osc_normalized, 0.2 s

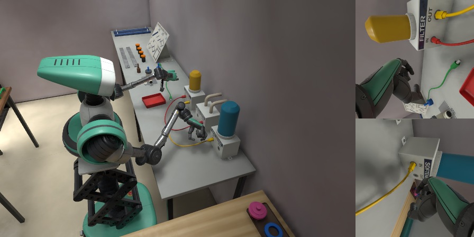R 516 -103 95, -27 -75 -60, 96 -28 -8, 17, tips 17 25 107, 17 70 108, 6 43 74, -10 40 66, -21 40 59. L 536 483 171, 6 79 -61, -99 14 7, 17, tips 17 -25 107, 17 -70 108, 7 -44 74, -10 -40 66, -21 -39 59. Base. Camera 120 -903 1015, 25 72 -64, 95 -33 0

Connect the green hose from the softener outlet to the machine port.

[0.000, 0.000, 0.000, 0.000, 0.000, 0.000, 0.65, 0.000, 0.000, 0.000, 0.000, 0.000, 0.000, 0.000, 0.000, 0.000, 0.000, 0.000, 0.000, 0.000, 0.000, 0.000, 0.000, 0.000, 0.000, 0.000, 0.000, 0.000, 0.64, 0.000, 0.000, 0.000, 0.000, 0.000, 0.000, 0.000, 0.000, 0.000, 0.000, 0.000, 0.000, 0.000, 0.000, 0.000, 0.000, 0.076, 0.000]
